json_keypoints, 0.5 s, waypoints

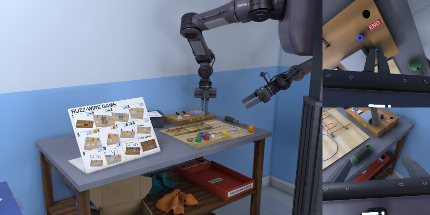R 447 186 88, 1 84 -54, 100 -1 0, 110. L 451 398 44, 0 0 -100, 6 -100 0, 6. Base. Camera -1231 496 459, 97 8 -23, 8 -100 0
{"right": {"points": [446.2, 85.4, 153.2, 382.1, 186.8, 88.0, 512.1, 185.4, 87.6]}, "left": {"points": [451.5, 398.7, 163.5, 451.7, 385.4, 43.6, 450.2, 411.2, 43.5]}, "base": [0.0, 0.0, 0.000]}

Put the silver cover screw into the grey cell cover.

{"right": {"points": [446.4, 85.7, 153.0, 382.3, 187.0, 87.7, 512.3, 185.6, 87.4]}, "left": {"points": [454.7, 405.0, 162.3, 444.9, 400.1, 42.4, 462.7, 409.5, 42.2]}, "base": [-0.1, 0.2, 0.000]}
